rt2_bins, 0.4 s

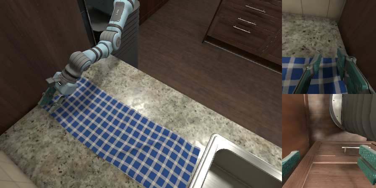R 222 -253 650, 0 0 -100, 0 100 0, 120. L 700 300 946, 76 -24 -60, -14 -97 21, 37. Camera 747 768 1527, -46 -28 -85, -57 82 3

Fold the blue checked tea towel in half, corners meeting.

0 128 128 128 128 128 128 0 128 129 120 126 129 128 178
